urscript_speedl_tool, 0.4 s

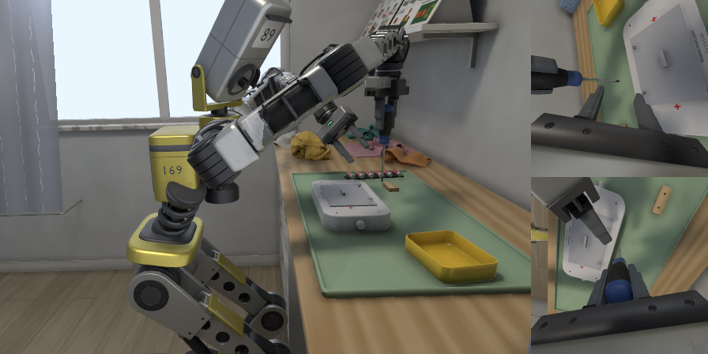R 304 152 1022, -1 100 0, 85 0 53, 29. L 245 232 1068, 51 67 -54, -58 73 35, 50. Base. Camera 383, -1 27 96, 100 2 0

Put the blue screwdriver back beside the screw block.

speedl(in_tool([-0.059, 0.025, -0.003, 0.00, 0.00, 1.59]), a=5) # right
rq_move(254) # right
speedl(in_tool([0.026, -0.072, 0.019, 0.36, -0.83, 1.37]), a=5) # left
rq_move(139) # left
set_base([0.000, 0.000, 0.000])
